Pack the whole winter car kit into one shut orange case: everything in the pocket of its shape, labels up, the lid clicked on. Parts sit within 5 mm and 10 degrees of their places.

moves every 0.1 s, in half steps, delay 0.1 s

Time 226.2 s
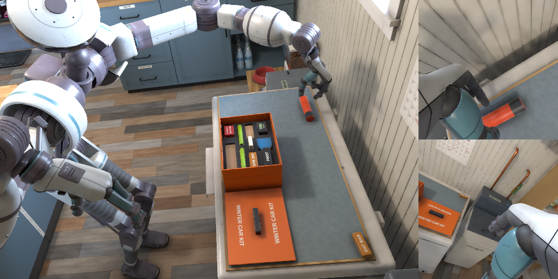C544 R427650356500600499598500480119t521486652i530630654m506630655e331680330 L578733540463593500407463496028t521475653i522408655m509445593e480663607

L502562501e498520499
L499552502
L500536500498500499500
L500520500
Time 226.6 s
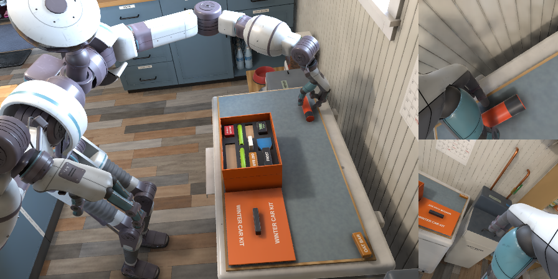C544 R427650356500600499598500480119t521486652i530630654m506630655e331680330 L578744540464593500407464497028t521475653i522408655m509445593e480667607

hold
hold
Lt500497500i500503500
L500502500t501496500i501504500
Li501505500
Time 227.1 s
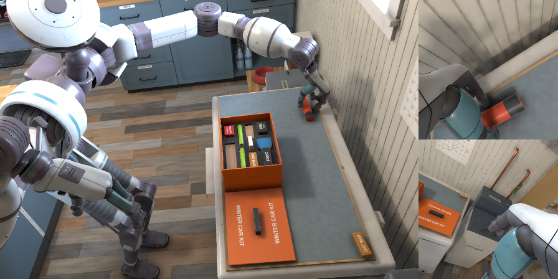C544 R427650356500600499598500480119t521486652i530630654m506630655e331680330 L578744540465594499407465497026t521474653i522410655m509445593e480667607

Lt500496500i500504500
Li500504500
Lt500497500i500504500
Lt500497500i501504500
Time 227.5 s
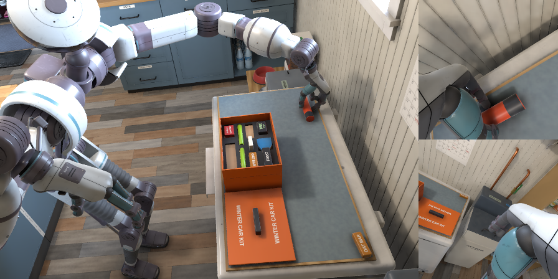C544 R427650356500600499598500480119t521486652i530630654m506630655e331680330 L578745540464593500407464497019t521469653i523415655m509445593e480668607

Li500504500
Lt500497500i500504500
Lt500499500i500501500
Lt501494499i501506499m500500497
Lt501489498i502511497m500501496
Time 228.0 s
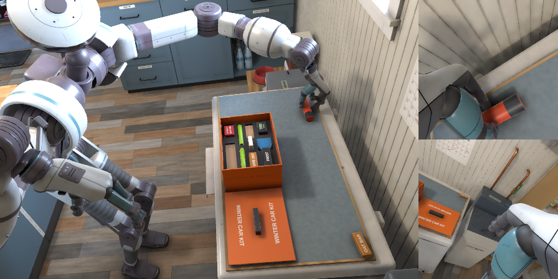C544 R427650356500600499598500480119t521486652i530630654m506630655e331680330 L578745540464593500407464497016t521468653i523418655m509445593e480667607

L500492500t501487497i502513496
L500478500t501486497i502514496m500500496
L497458497t501486497m500500496
L492438492m500500496
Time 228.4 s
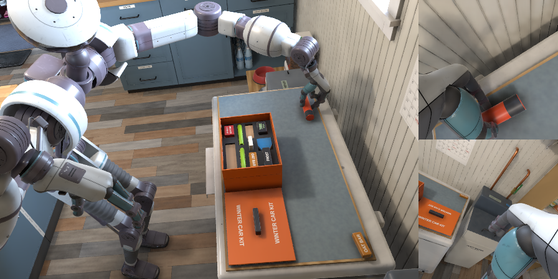C544 R427650356500600499598500480119t521486652i530630654m506630655e331680330 L578740540465593499407465497013t521466653i523420654m509446587e480666607

L483426484m500500496e499464506
L472420475502500501500e496458509
L456422460m500500496e497462507
L446430449504500502500e499468502
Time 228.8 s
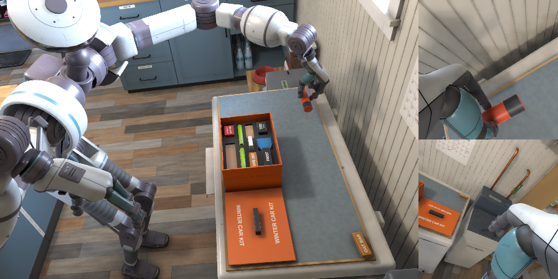C544 R427650356500600499598500480119t521486652i530630654m506630655e332680330 L572724535465594500406465496013t521466653i523420654m509446583e479658610

L436438440m500500496e500470500
L431450433504500502500e502474494
L426460429504500502500e504478491
L423464426504500502500m500499499e506478485
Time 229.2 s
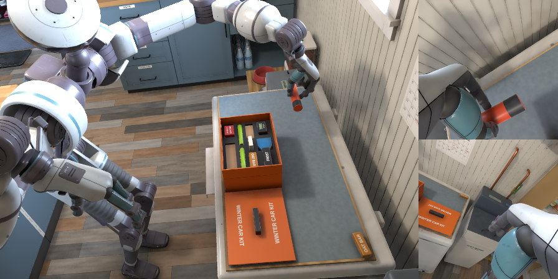C544 R427650356500600499598500480119t521486652i530630654m506630655e331680330 L558713521465594502406465495013t521466653i523420654m509446579e479653609

L420472427504500502500e511484479
L421478425504502502500e513484475
L419484424504500502500e515486470
L420482422504500502500e518486464
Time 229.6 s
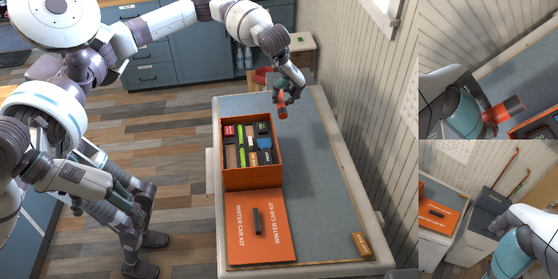C544 R427650356500600499598500480119t521486652i530630654m506630655e332680330 L541708506465594505406466494014t521466653i523420654m509445579e481649605

L419488424e519486456
L419488424503500503500
L420484422504500502500
L417498423
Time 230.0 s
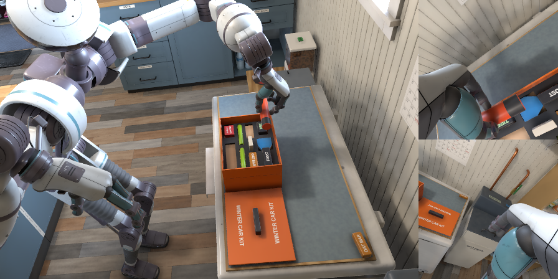C544 R427651356500600499598500480119t521486652i530630654m506630655e331679330 L523706489464593507407465494014t521466653i523420654m509445579e485647595

L420494422504500502500e521486440
L421496425504500502500e521486435
L420504427504500502500e520494432
L424514428504500502500e519498425
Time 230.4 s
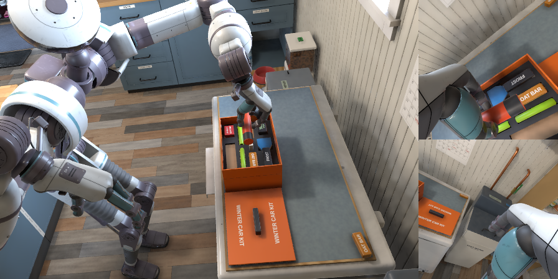C544 R427651356500600499598500480119t521486652i530630654m506630655e332680330 L506706473464593510407465493014t521466653i523420654m509445579e490645582

L435526438
L450542455502500501500
L471546472502500501500
L488544488
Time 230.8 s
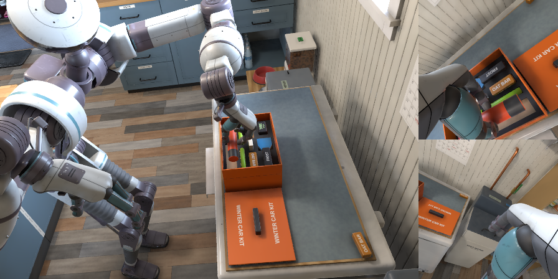C544 R427651356500600499598500480119t521486652i530630654m506630655e331680330 L495713463464593511407465492014t521466653i523420654m509445579e493648570

L497532497
L498514499
hold
hold
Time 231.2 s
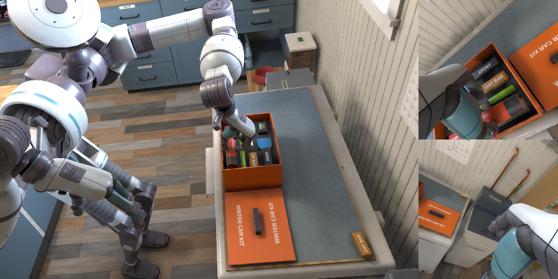C544 R427650356500600499598500480119t521486652i530630654m506630655e332680330 L495718462463592511407464492014t521466653i523420654m509445579e493650569

hold
L502512501
L502522501
L500522500
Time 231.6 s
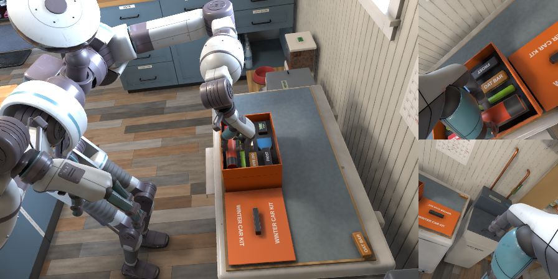C544 R427650356500600499598500480119t521486652i530630654m506630655e331680330 L495720462463592511407464492014t521466653i523420654m509445579e493652570

L501512498
L500504496e501494494
L501500494
L500498496
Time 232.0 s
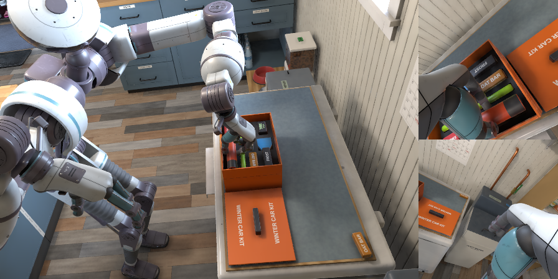C544 R427650356500600499598500480119t521486652i530630654m506630655e332680330 L495722462464592511407464492014t521466653i523420654m509445579e493652569

hold
hold
hold
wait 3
L500500500t501493499i501506499
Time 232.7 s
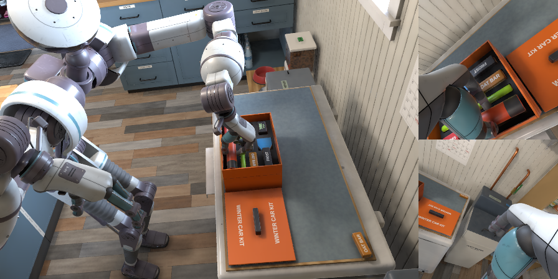C544 R427650356500600499598500480119t521486652i530630654m506630655e332680330 L495722461464592511407464492014t521466653i523420654m509445579e493652568

Lt499500500i500501500
Lt500501500i500499500
hold
Lt501502500i500497500m500500502
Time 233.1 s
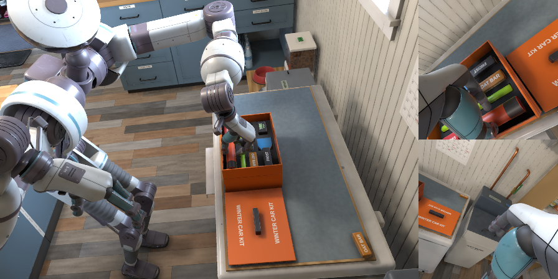C544 R427650356500600499598500480119t521486652i530630654m506630655e332680330 L495722461463592511407464492015t521467653i523419655m509445579e493652568

Lt500503500i499495500m500501507
Lt500503500m500500507
Lt500502500m500500507
hold
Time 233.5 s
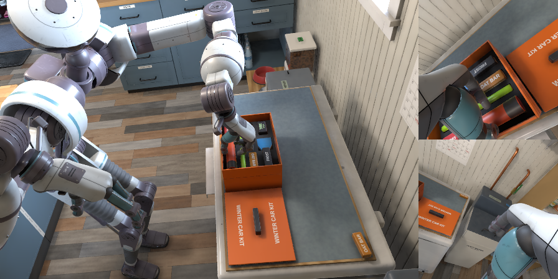C544 R427650356500600499598500480119t521486652i530630654m506630655e332680330 L495722461463592511407464492019t521469653i522414655m509445586e493652568

hold
L499492502m499500503
L500476500
L506460496499500497500
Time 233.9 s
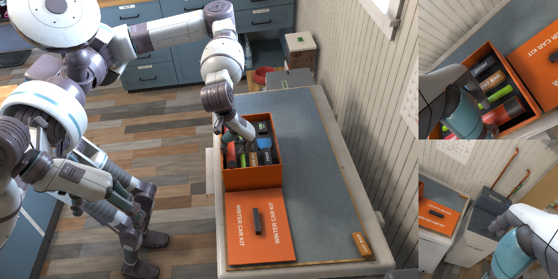C544 R427650356500600499598500480119t521486652i530630654m506630655e332680330 L495719462463592511407464492020t521470653i522414655m508445590e493651569

L514450487m500500502
L531450474496498494500m500500502
L549460456493498491500m500500502e502476470
L566478443491498490500m500500502e503484462
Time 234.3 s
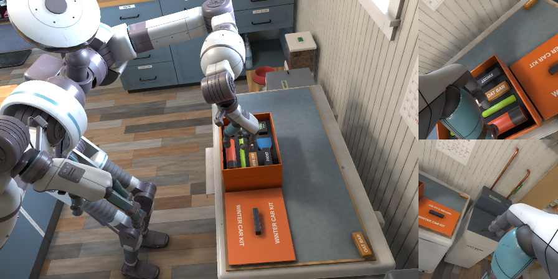C544 R427650356500600499598500480119t521486652i530630654m506630655e332680330 L502710456468594508406468492020t521470653i522414655m508446592e493646565

L576492435490496487500
L579502432489496485500
L579512432489496485500
L578518433489496485500e502510449
